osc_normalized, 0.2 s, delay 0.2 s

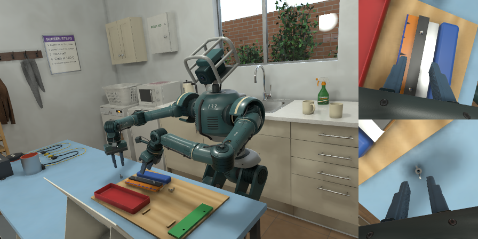R 512 -270 80, 0 0 -100, 99 -16 0, 28. L 461 -65 98, 18 -51 -84, -95 -32 0, 37. Base. Camera 935 935 599, -55 -79 -25, -80 59 -11

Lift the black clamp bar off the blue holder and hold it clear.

[0.000, 0.000, 0.000, 0.000, 0.000, 0.000, 0.49, -0.003, 0.000, 0.000, 0.000, 0.000, 0.000, 0.33, 0.000, 0.000, 0.000]
